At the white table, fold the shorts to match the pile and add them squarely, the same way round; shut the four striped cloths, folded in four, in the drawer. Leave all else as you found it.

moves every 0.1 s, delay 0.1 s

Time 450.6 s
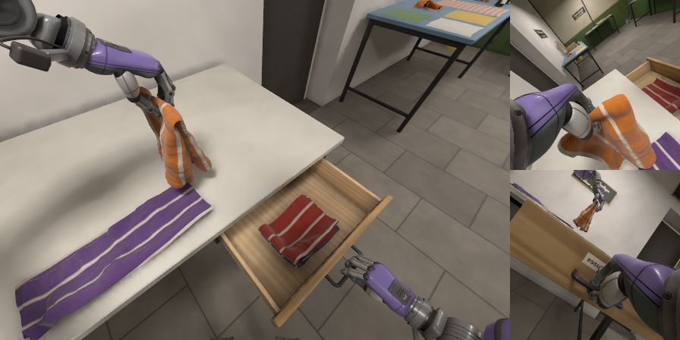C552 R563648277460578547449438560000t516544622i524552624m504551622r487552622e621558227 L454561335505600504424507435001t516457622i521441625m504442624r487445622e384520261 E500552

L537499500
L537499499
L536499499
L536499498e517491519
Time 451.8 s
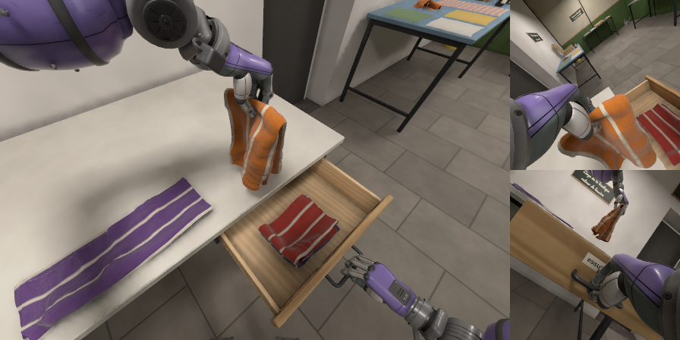C552 R563647277460578547449438560000t516544622i524552624m504551622r487552622e621558227 L502561333505600504424506435001t516457622i521441625m504442624r487445622e409511287 E500552

L536501497
L536500497
L536500497e531496512
L536501497e531495510
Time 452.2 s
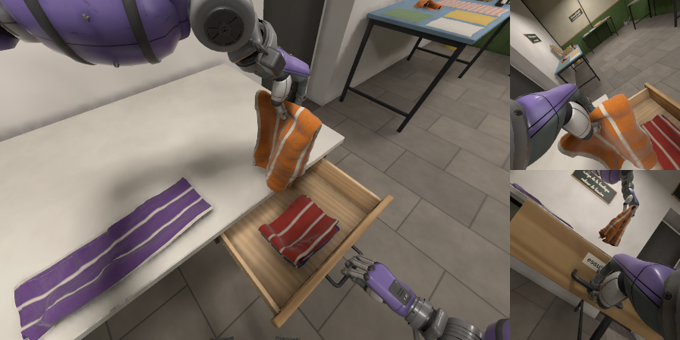C552 R563647277460578547449438560000t516544622i524552624m504551622r487552622e621558227 L518561332505600504424506435001t516457622i521441625m504442624r487445622e422510294 E500552

L536500498e532497509
L536500497e533498508
L536500497
L536501497
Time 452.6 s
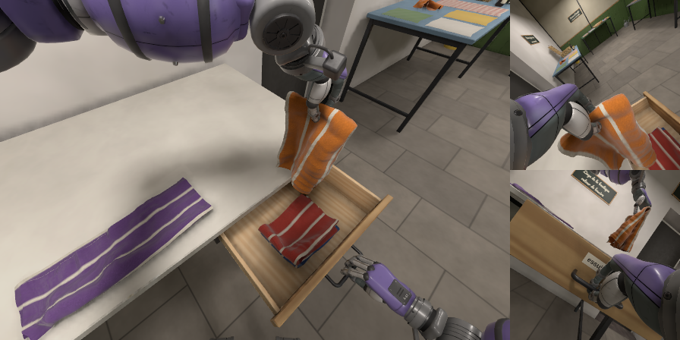C552 R563648277460578547449438560000t516544622i524552624m504551622r487552622e621558227 L534562332505600504424507435001t516457622i521441625m504442624r487445622e437509298 E500552

L535503497
L534507495
L531514492e530504501
L531518491
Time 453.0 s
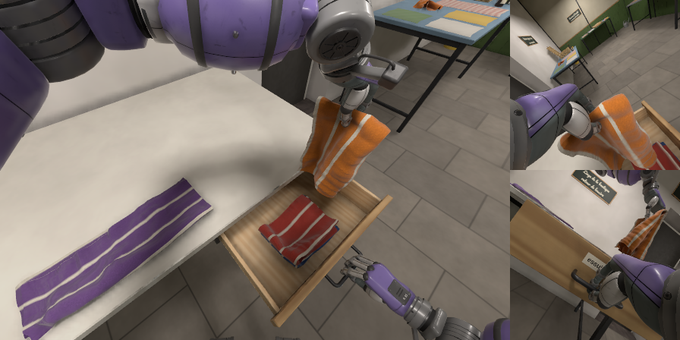C552 R563648277460578547449438560000t516544622i524552624m504551622r487552622e621558227 L549565330505600504424506435001t516457622i521441625m504442624r487445622e452511300 E500552

L529519491e528517501
L519525494e516530503
L508531498e507540504
L502534501e501543502
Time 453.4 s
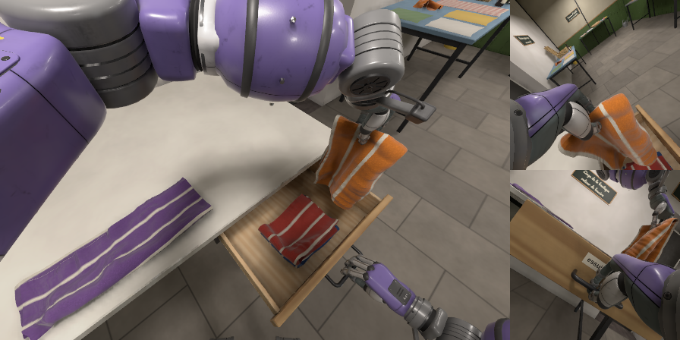C552 R563648277460578547449438560000t516544622i524552624m504551622r487552622e621558227 L559574327505600504424507435001t516457622i521441625m504442625r487445622e463518301 E500552

L501535501e501543500
L501529500e501536498
L500521500e501524498
L500510500
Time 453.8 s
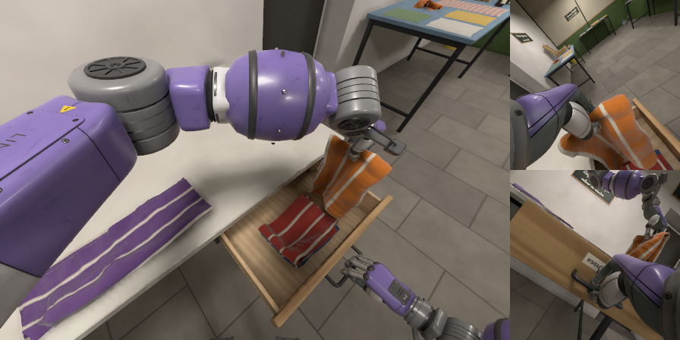C552 R563648277460578547449438560000t516544622i524552624m504551622r487552622e621558227 L560588328505600504424507435001t516457622i521441625m504442625r487445622e463536301 E500552

hold
hold
hold
hold
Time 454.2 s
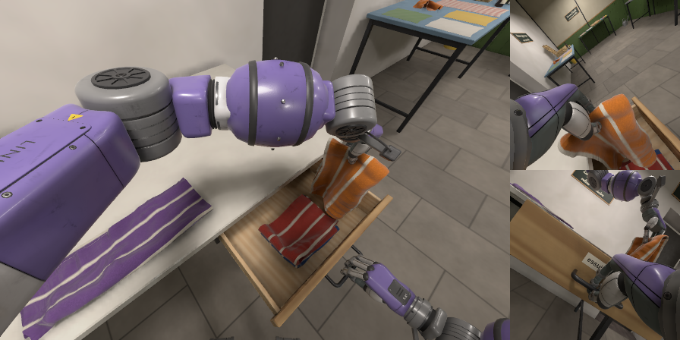C552 R563648277460578547449438560000t516544622i524552624m504551622r487552622e621558227 L560590328506600504424507435001t516457622i521441625m504442625r487445622e463538300 E500552

hold
hold
hold
hold
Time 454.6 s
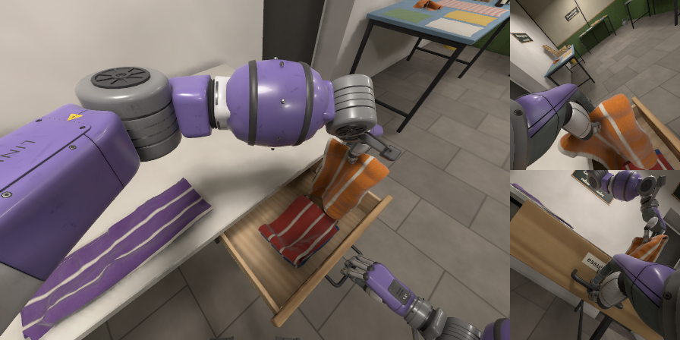C552 R563648277460578547449438560000t516544622i524552624m504550622r487552622e621558227 L560590328506600504424507435001t516457622i521441625m504442625r487445622e463538300 E500552

hold
hold
hold
hold
hold
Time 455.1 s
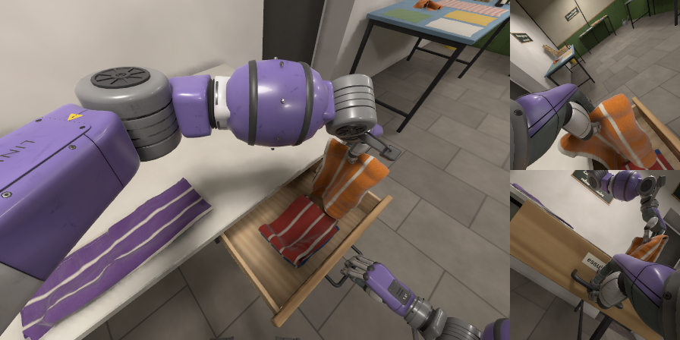C552 R563648277460578547449438560000t516544622i524552624m504550622r487552622e621558227 L560590328506600504424507435001t516457622i521441625m504442625r487445622e463538300 E500552

hold
L499505499
L498511498
L496517496501500499500e495517498
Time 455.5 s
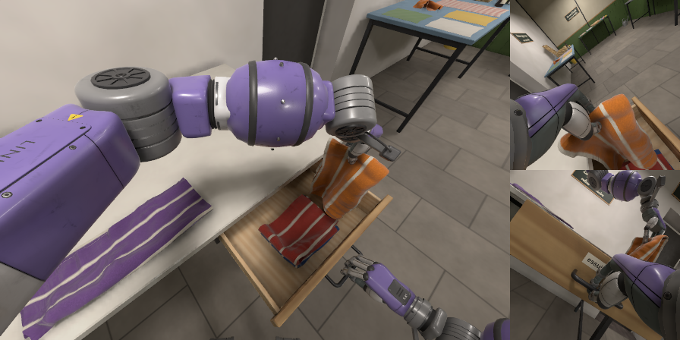C552 R563648277460578547449438560000t516544622i524552624m504551622r487552622e621558227 L560591328506600504424507435001t516457622i521441625m504442625r487445622e463539300 E500552

L495521495e493524497
L491520492501500499500e489523497
L488515489502500498500e484515498
L484510487503500497500e479511498
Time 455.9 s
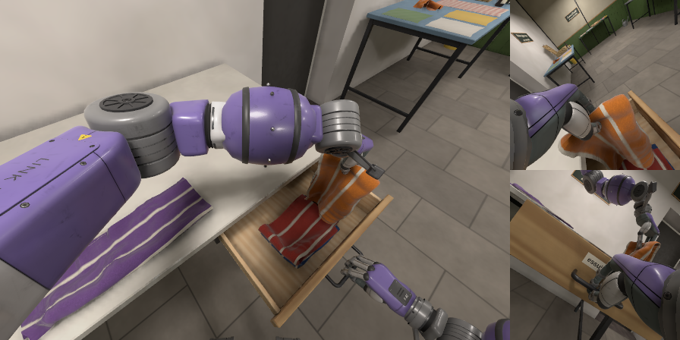C552 R563647277460578547449438560000t516544622i524552624m504551622r487552622e621558227 L557598325507600505424508435001t516457622i521441625m504442625r487445622e460546299 E500552

L482509484502500497500
L481509483502500497500
L482509484503500497500
L483511485503500497500
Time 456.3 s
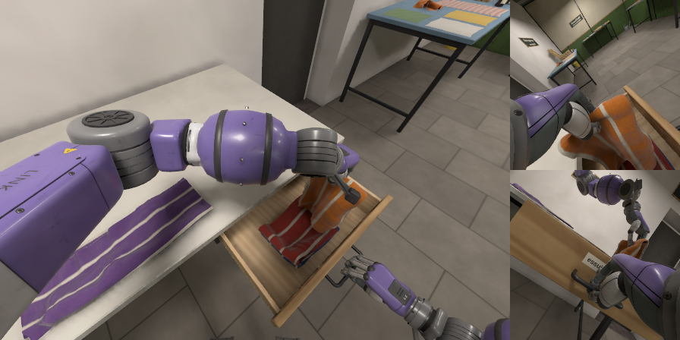C552 R563648277460578547449438560000t516544622i524552624m504550622r487552622e621558227 L550603319511599509425515436001t516457622i521441625m504442625r487445622e450552298 E500552

L483514486502500497500
L484515486502500497500
L484515485503501497500
L484515486503501497500
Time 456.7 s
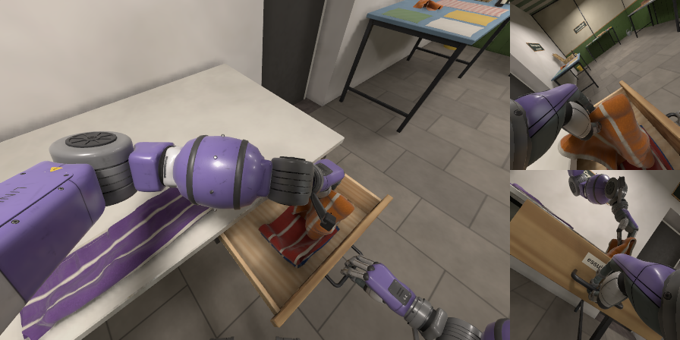C552 R563648277460578547449438560000t516544622i524552624m504550622r487552622e621558227 L543609314516598513426521436001t516457622i521441625m504442625r487445622e441559294 E500552

L485516487503500497500
L486518487502500497500e483515487
L486518488502500497500e484514487
L486518488502500497500e484515485
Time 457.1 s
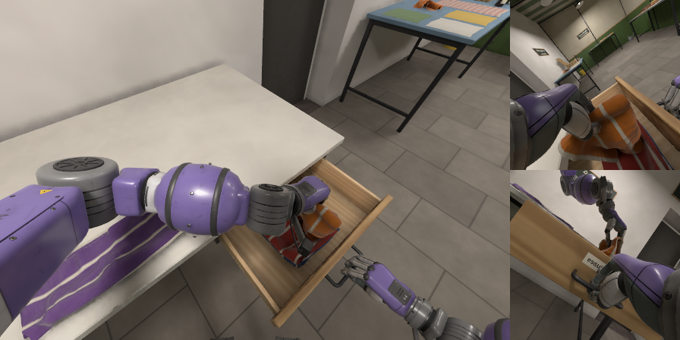C552 R563648277460578547449438560000t516544622i524552624m504551622r487552622e621558227 L537616308521596517426527438001t516457622i521441625m504441625r487445622e433566289 E500552

L486518488503500497500e484516484
L486519488503500497500e485515483
L487520489502500498500
L488520490502500497500
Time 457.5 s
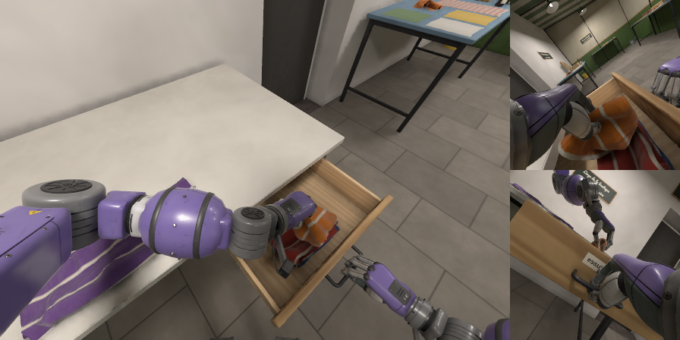C552 R563648277460578547449438560000t516544622i524552624m504550622r487552622e621558227 L531623303525595521428532439001t516457622i521441625m504441625r487445622e426573282 E500552

L488520490503500497500
L487521490503499497500
L488520490502500497500
L491516492502500498500
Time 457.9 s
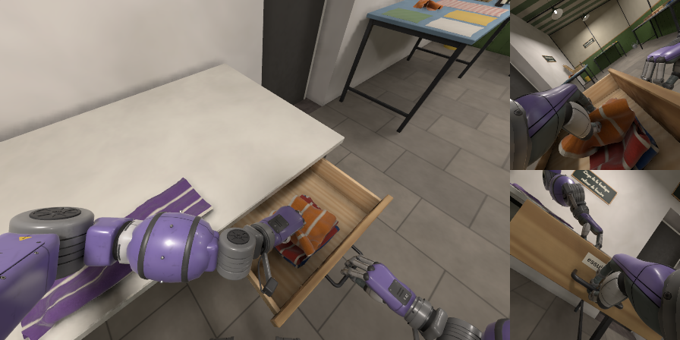C552 R563648277460578547449438560000t516544622i524552624m504551622r487552622e621558227 L526632299529593524429538440001t516457622i521441625m504441625r487445622e421580273 E500552

L493512494
L497506497501500499500
hold
hold
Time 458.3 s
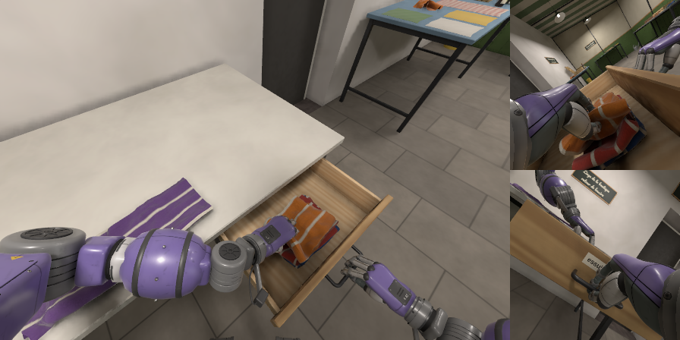C552 R563648277460578547449438560000t516544622i524552624m504550622r487552622e621558227 L523638296531591526430541441001t516457622i521441625m504441625r487445622e418583267 E500552

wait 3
L499500499
hold
L499501499t500496499i500505499m501502500r500499500
L499501499t499506501i501500500m500498500r500495500
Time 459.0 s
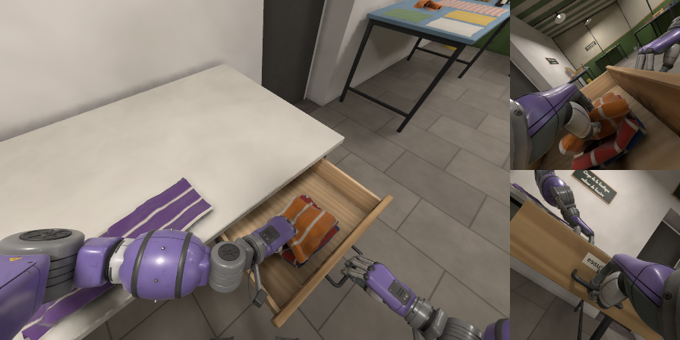C552 R563648277460578547449438560000t516544622i524552624m504550622r487552622e621558227 L523638296531591526430541441001t516457622i521441625m504441625r487445622e418583267 E500552

L499501499t499511502i500497500m500497500r500493500
L499501498t499512502i500496500m500496500r500493500e500498502
L499501498t500510502i500494501m500495501r500494500
L499501499t500505501
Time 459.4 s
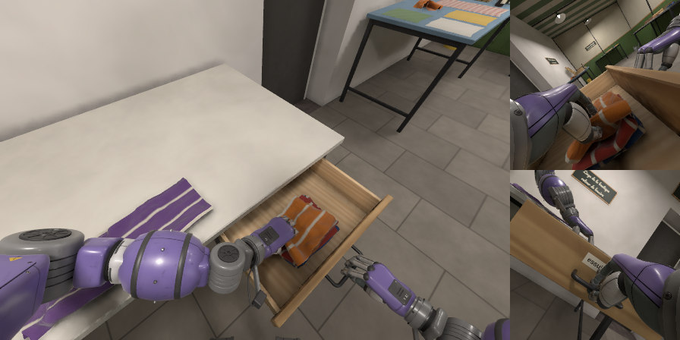C552 R563648277460578547449438560000t516544622i524552624m504550622r487552622e621558227 L522638296531591526430541441015t515468624i521438625m504438625r487437621e417583267 E500552

L498501498t500505500i500495500m500495500r500495500
L497500498t500502500i500498500m500498500r500498500
L498499498t500505500i500495500m500495500r500495500
L498499497t500503500i500498500m500497500r500498500
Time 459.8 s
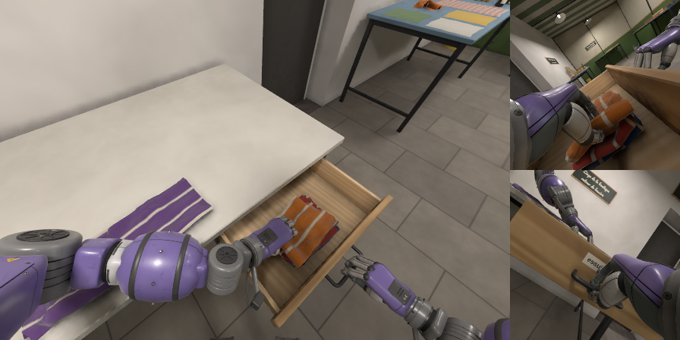C552 R563648277460578547449438560000t516544622i524552624m504550622r487552622e621558227 L521639295531591526430541441025t515473625i521433625m504433625r487433622e417583267 E500552

L498500497499500502500t500506500i500494500m500494500r500494500
L498499498497500503500t500502500i500498500m500498500r500498500
L499498499497500503500t500507500i500493500m500494500r500493500
L499498499497500504500t500502500i500498500m500498500r500498500
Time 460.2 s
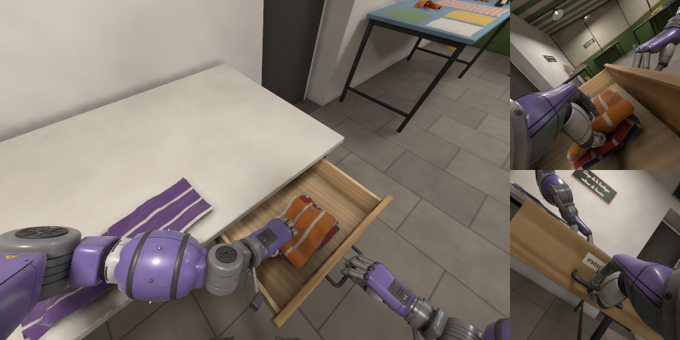C552 R563648277460578547449438560000t516544622i524552624m504550622r487552622e621558227 L520638294529593524429537440035t515478625i521428625m504428625r487428622e417582267 E500552

L500499499497500503500t500506500i500495500m500494500r500495500
L500499500498500502500m500496500
Li500497500
hold
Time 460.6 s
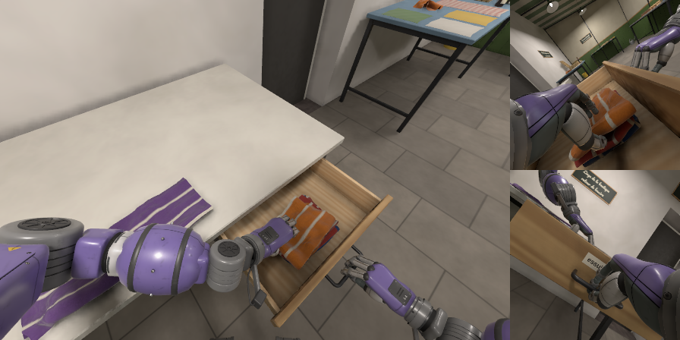C552 R563648277460578547449438560000t516544622i524552624m504550622r487552622e621558227 L520638294525595521428532439047t515484625i521423625m504422625r487422622e417580270 E500552

hold
L500490500498500502500r500499500
L500479500496500505500t500502500i500498500m500498500r500497500
L499467501494500508500t500504500i500496500m500497500r500496500e504474527
L496459501493500509500t500502500i500498500m500498500r500498500e504467530
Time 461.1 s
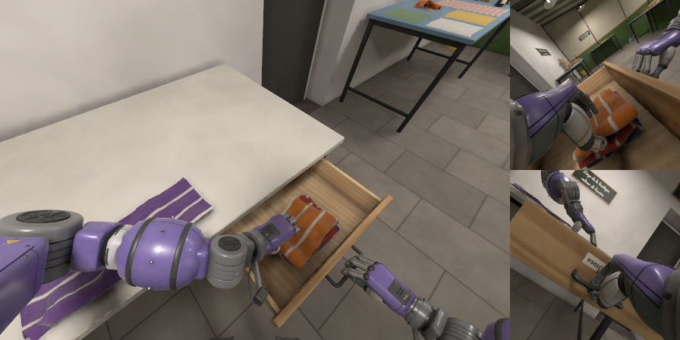C552 R563648277460578547449438560000t516544622i524552624m504550622r487552622e621558227 L520634294522596518427528438049t515485625i521422625m504421625r487421622e418577274 E500552

L490456503494500508500t500505500i500495500m500495500r500496500e498464525
L485458505495500506500t500502500i500498500m500498500r500498500e492464518
L483458506495500505500t500506500i500494500m500494500r500494500e489463514
L481459506496500505500t500502500i500498500m500498500r500497500e487463511
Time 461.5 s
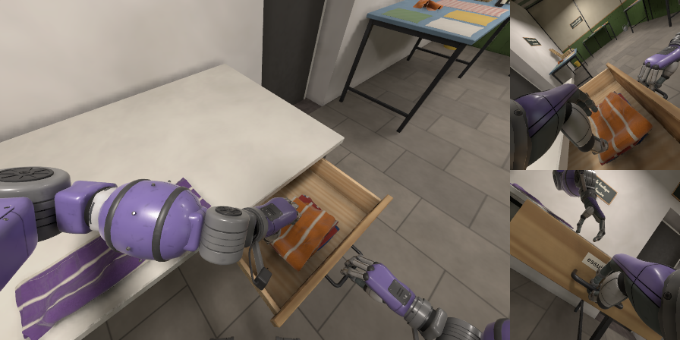C552 R563648277460578547449438560000t516544622i524552624m504551622r487552622e621558227 L516616295511599509425514436058t515490625i521417626m504416625r487416622e417563284 E500552

L475471503497500504500t500505500i500495500m500495500r500495500e479469501
L467483500497500503500i500497500m500497500
R502496498500500499500 L459491498498499501500t500504500i500497500m500497500r500497500
L455496497498499501500t500503500i500497500m500497500r500497500
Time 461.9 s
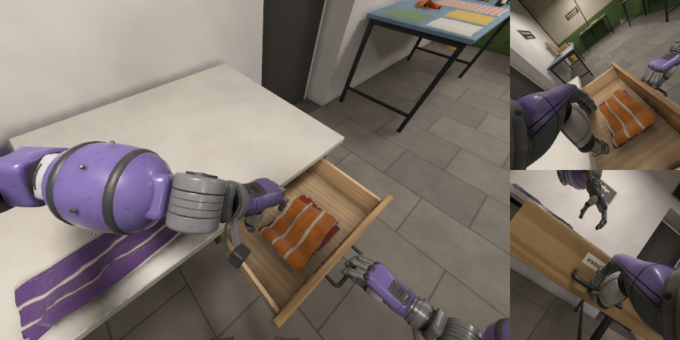C552 R563648277460578547449438560000t516544622i524552624m504550622r487552622e621558227 L505603297505600504424507435068t515494625i521412626m504412626r487411622e408549284 E500552

L455499496
L455499496499499501500t500502500i500498500m500498500
L454499495e465481457
L454499495498499501500t501502500i500498500m500498500r501498500e468479455
